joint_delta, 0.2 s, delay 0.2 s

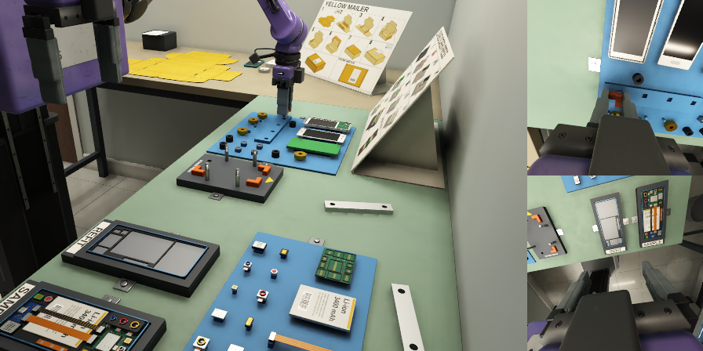R joints 158 66 46 123 81 116 -171, 381 -272 259, 0 0 -100, 0 -100 0, 94. L joints 147 38 -4 109 -34 -47 25, 454 392 35, 1 0 -100, -1 -100 0, 24. Torso joints 697. Base. Camera 767 -700 411, -28 84 -46, 94 34 4

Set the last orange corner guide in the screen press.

R498500500499500498500500 L556513569562472416371476 B500500500
